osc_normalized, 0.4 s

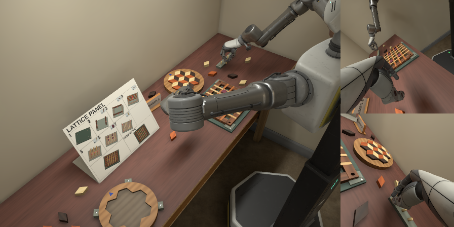R 699 -173 891, 9 -4 -100, 79 61 5, 0, tips 17 43 135, 26 57 136, 7 61 135, -11 45 62. L 402 369 932, 1 -5 -100, -25 97 -5, 21, tips 14 -25 134, 17 -77 136, 7 -47 80, -11 -43 71. Base. Camera -310 999 1966, 57 -41 -71, -60 -80 -2

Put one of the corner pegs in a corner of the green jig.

[-0.295, 0.449, -0.002, 0.000, 0.007, 0.351, 0.99, 0.000, 0.000, 0.000, 0.000, 0.000, 0.000, 0.000, 0.000, 0.000, 0.000, 0.000, 0.000, 0.000, 0.000, 0.000, 0.000, 0.000, 0.000, 0.60, 0.000, 0.000, 0.000, 0.000, 0.000, 0.000, 0.000, 0.000, 0.000, 0.000, 0.000, 0.000, 0.000, 0.000, 0.000]
